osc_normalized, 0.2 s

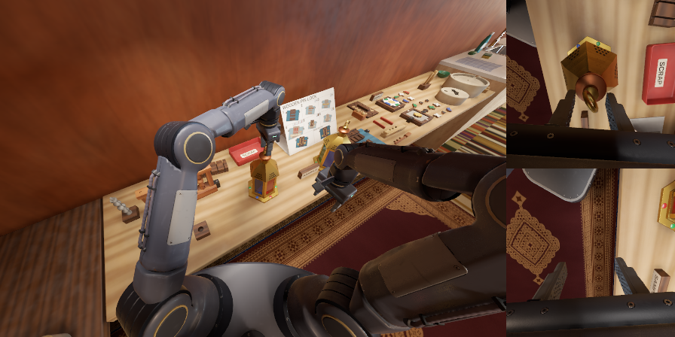R 358 -257 225, 0 0 -100, 83 55 0, 68. L 556 -52 289, 0 0 -100, 93 36 0, 42. Base. Head 0 50. Camera 49 -1 770, 64 0 -77, 0 -100 0

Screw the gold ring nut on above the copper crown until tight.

[0.000, 0.000, 0.000, 0.000, 0.000, 0.000, -0.23, 0.002, -0.003, 0.002, 0.001, 0.001, 0.714, 0.23, 0.000, 0.000, 0.000, 0.000, 0.000]
